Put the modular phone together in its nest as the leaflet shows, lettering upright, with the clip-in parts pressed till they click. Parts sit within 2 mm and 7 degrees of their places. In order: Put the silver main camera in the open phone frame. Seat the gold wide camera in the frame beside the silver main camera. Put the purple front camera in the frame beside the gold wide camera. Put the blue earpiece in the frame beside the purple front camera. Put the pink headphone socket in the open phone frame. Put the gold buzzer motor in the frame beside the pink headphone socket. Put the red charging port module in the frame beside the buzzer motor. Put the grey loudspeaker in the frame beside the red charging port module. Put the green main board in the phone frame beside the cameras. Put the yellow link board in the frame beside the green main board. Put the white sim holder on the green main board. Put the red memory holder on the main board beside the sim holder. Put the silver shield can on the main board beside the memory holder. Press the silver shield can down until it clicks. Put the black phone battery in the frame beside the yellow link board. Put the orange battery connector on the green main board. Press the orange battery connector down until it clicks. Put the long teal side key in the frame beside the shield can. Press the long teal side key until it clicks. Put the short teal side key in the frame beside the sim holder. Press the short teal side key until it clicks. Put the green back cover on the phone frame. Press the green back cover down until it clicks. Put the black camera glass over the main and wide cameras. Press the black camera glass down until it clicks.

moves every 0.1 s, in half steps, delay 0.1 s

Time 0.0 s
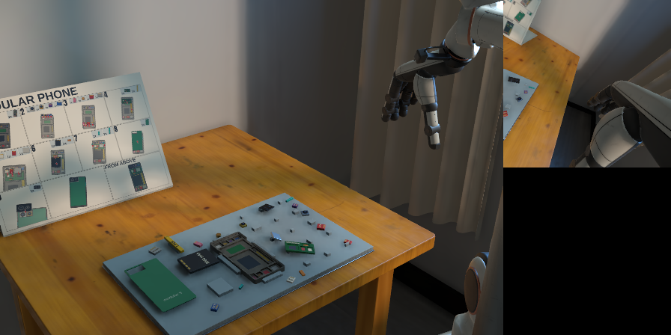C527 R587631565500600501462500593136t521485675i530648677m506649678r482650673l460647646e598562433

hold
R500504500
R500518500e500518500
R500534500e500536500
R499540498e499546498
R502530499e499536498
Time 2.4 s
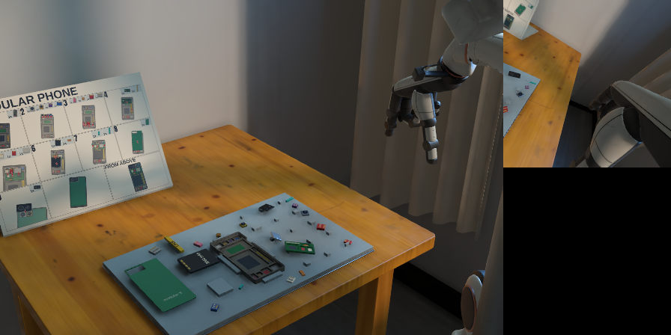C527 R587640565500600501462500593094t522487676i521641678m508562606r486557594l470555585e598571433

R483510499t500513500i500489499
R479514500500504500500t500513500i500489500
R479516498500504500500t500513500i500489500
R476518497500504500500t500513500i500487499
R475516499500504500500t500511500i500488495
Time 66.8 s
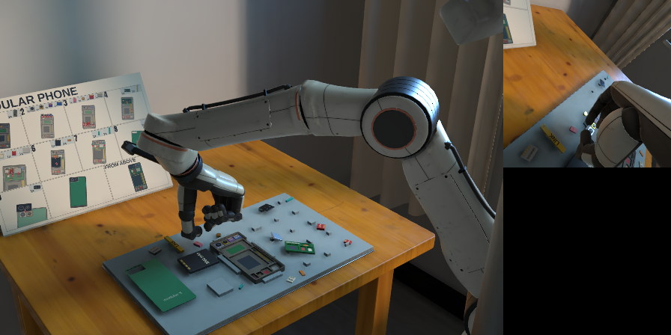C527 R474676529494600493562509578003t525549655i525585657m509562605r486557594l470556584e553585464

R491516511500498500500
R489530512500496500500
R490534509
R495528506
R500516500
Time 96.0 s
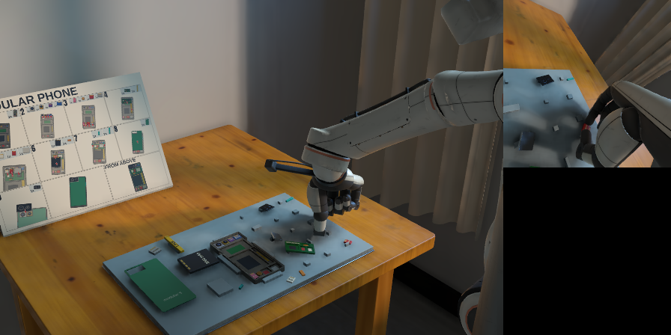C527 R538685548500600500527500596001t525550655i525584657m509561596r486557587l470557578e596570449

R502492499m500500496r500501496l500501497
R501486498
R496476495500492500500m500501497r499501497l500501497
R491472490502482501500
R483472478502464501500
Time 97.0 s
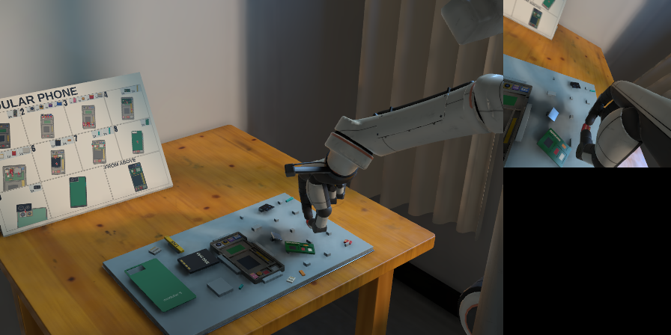C527 R531677539497600502476497597002t525550655i525584657m509564589r486560580l469560572e606571437

R486498481499466504500
R487500483499468504500
R486498481499468504500
R487498483499470504500
R487500483499470504500
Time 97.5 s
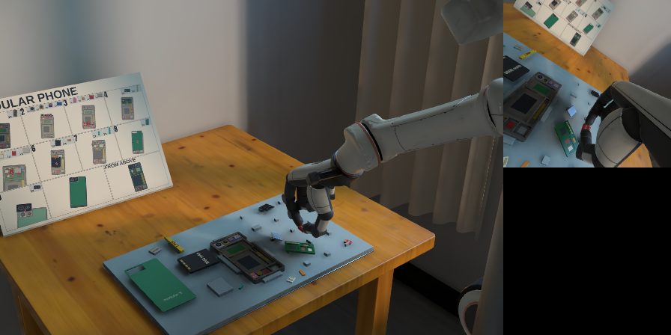C527 R527677534495600502446496584002t525550655i525584657m509564589r485561579l469560572e608571432

R485500484497468505500
R484500482497468505500
R484500482497470505500
R487500483497470505500
R483500478497462505500
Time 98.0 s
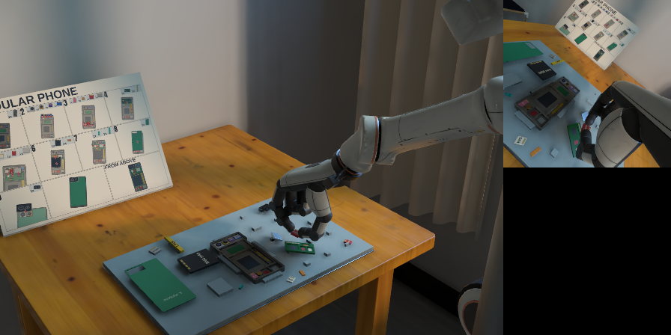C527 R523677529492600499424495565002t525550655i525584657m509564589r485561579l469560572e607571433

R478498475497454505500
R473498472498448507500
R470500467495440506500
R466500462493428506500
R461500459492422507500
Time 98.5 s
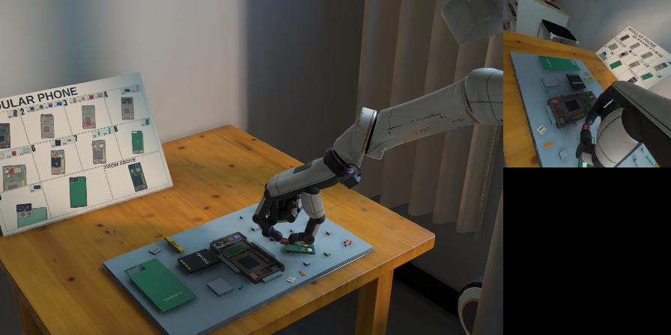C527 R516677521492599494402493521002t525550655i525584657m509564589r485561579l469560572e601570441

R460500457489420505500
R463500459490426503500
R467502464490434501500
R475502472492450500500
R484500482492468500500
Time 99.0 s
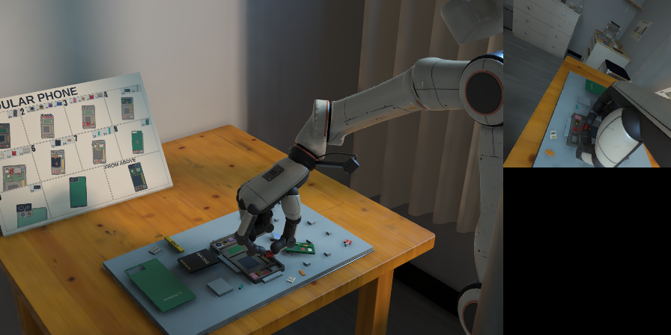C527 R506677510497599485411490456002t525550655i525584657m509564589r485561579l469560572e588572461

R493498490494484502500
hold
hold
hold
hold
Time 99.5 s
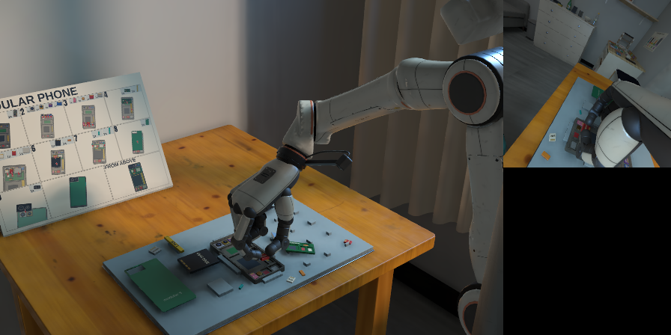C527 R504677508498598482416489447002t525550655i525584657m509564589r485561579l469560572e584574466

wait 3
R505504496498500499500
R507510496495500497500
R509520495493498496500
R507524494493498496500
R505522494
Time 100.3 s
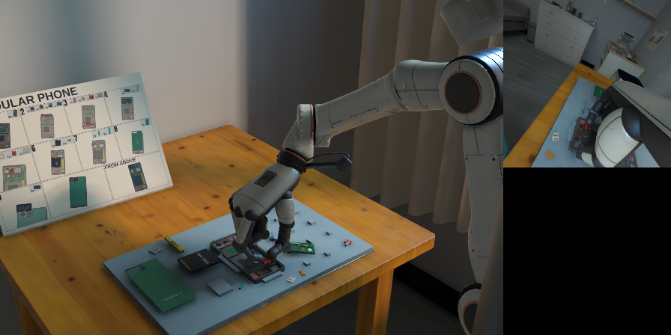C527 R505680507500598479416488447002t525550655i525584657m509564589r485561579l469560572e583574468

R503514495
R503508497
R501504498
R502500499t500505498
R503500503
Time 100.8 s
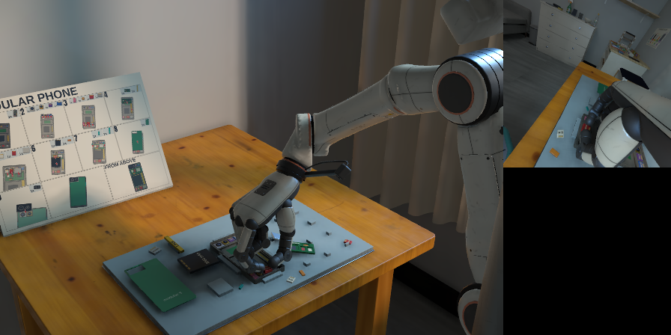C527 R506683506501597477416488447002t525550655i525584657m509564589r485561579l469560572e581575470

R504500505
R503500503502500501500
R502500499514500504500
R503500495525500507500t500504498i501496498
R503500495t500501499i500499499
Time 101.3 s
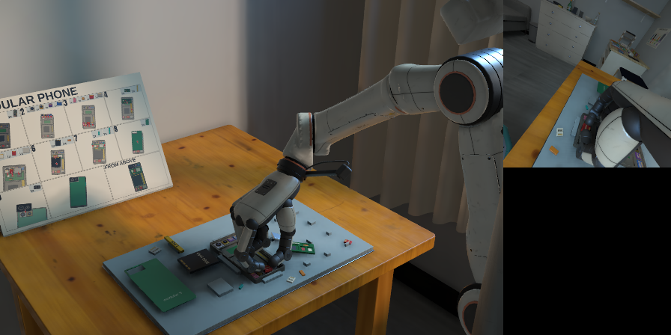C527 R506684507500598481416490446002t525550655i525584657m509564589r485561579l469560572e583574468

R501500498507500502500t500499500i500501500
R502500499t500498500
Rt500497500i500502500
hold
hold
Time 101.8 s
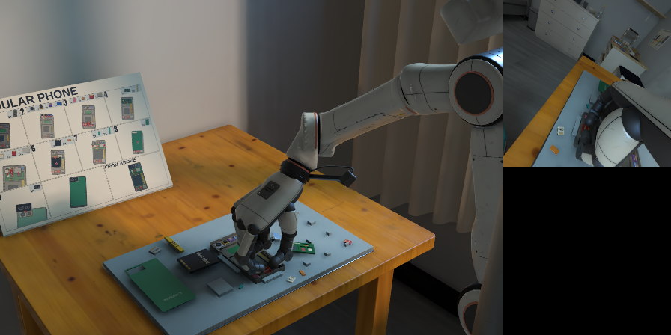C527 R506684507498599490416493445004t525549654i525585657m509564589r485561579l469560572e585573463

Rt500498501
R502498499
R502492499r501500500l499500500
R500484500
R497474505506500500500m500499505r501498503l500498503
R494468508512500499500m500498510r500496505
R490470509514500498500m500497511r499497510l502497507
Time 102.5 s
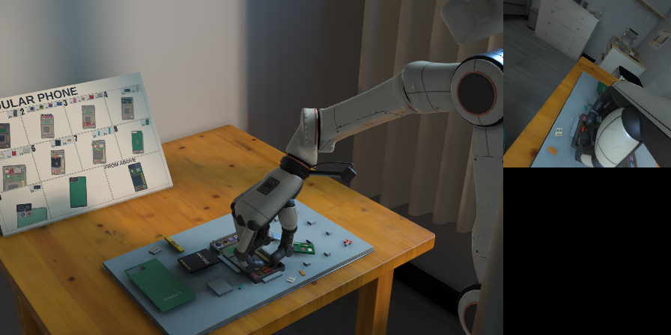C527 R506681508498600492417494445007t525547655i525586657m509564590r486561580l467559573e586572462

R491480511514500498500m499499510l502496506
Rm500500503r500500506l502498507
Rm500500503r500500503l501500505
Rm500501503r500500503l501500502
Rl500500502
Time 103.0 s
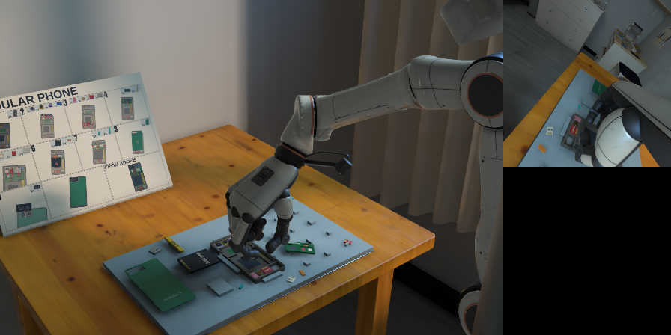C527 R504677510500600500416500445006t525547655i525586657m509561602r486558591l470555583e588572459

R500498500r500500502
R491498505502506499500
R478498509502516499500m500500501
R456498515500532500500
R437498520501546502500
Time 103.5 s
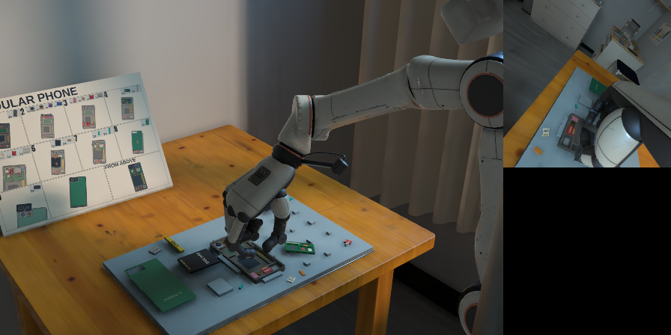C527 R501677511500600501413501450006t525547655i525586657m509562605r486557594l469555585e588572459

R420498525501556502500
R413496530502562501500
R415496531503560503500
R424496526504554505500
R433496521506548505500
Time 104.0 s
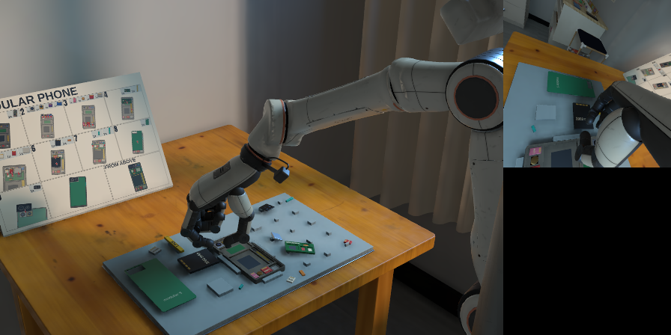C527 R480677518502600499400502499006t525547655i525586657m509562605r486557594l469555585e582573460

R437496520505542503500
R445496518503538503500
R445496518503538503500
R447496518505538503500
R446496516505538503500
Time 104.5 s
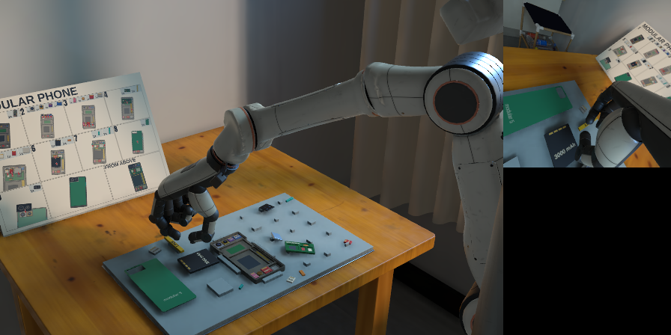C527 R463676524501600499407501538006t525547655i525586657m509562605r486557594l469555585e575575462

R448496515503536503500
R460498514502528501500
R474498510502518501500
R487498504502510501500
hold
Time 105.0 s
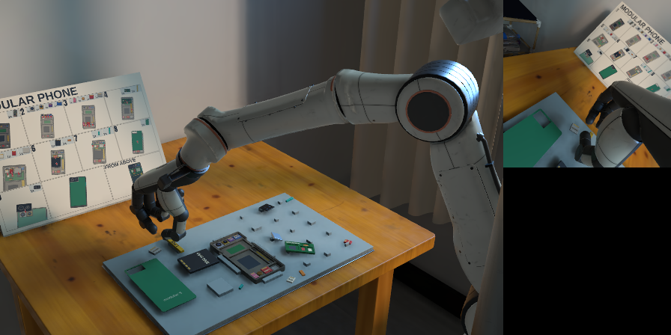C527 R451676528500600499422500562006t525547655i525586657m509562605r486557594l469555585e566578464

hold
hold
R498506494
R493516490
R492528486502502499500
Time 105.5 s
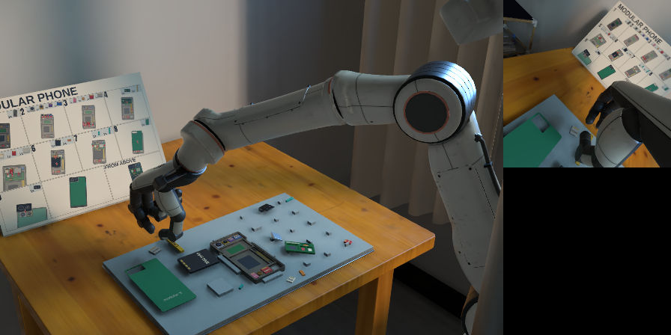C527 R450677528500600500423499564006t525547655i525586657m509562605r486557594l469555585e565579464

R492534486
R495528491
R501516498
R502506499
R502502499
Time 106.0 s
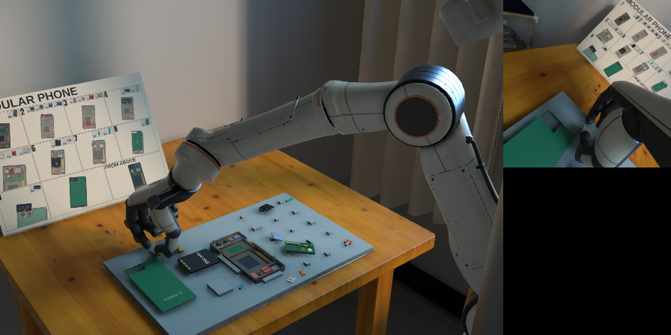C527 R448684526500600501423499564006t525547655i525586657m509562605r486557594l469555585e562580464

R502500499
Rt500503499i500497500
Rt499505499i500495500
Ri500495500
Rt500504500i501495500
